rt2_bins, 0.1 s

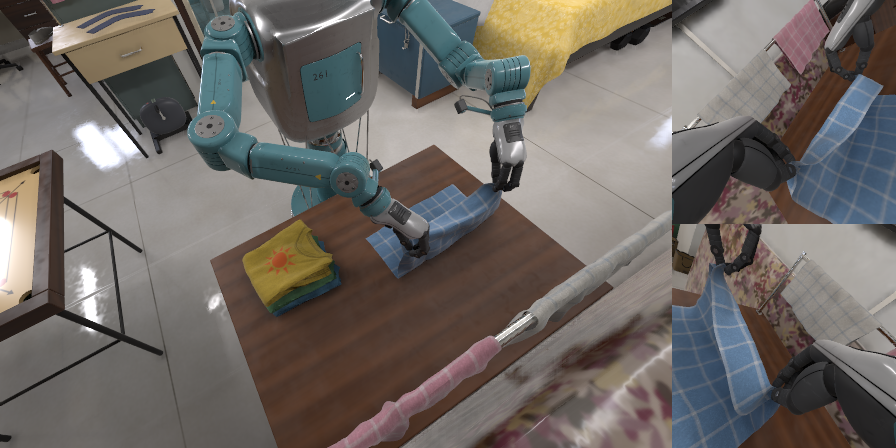R 685 -135 833, 12 6 -99, 90 43 13, 0, tips 16 43 123, 22 55 124, 5 54 124. L 682 108 872, 12 -6 -99, -89 44 -13, 0, tips 16 -43 122, 22 -56 125, 5 -55 124. Base. Camera 939 -397 1430, -55 22 -81, 51 85 -12

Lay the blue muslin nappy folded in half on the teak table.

0 125 128 127 125 133 128 255 128 128 128 128 128 128 128 128 128 123 128 125 131 133 128 255 128 128 128 128 128 128 128 128 128 128 128 128
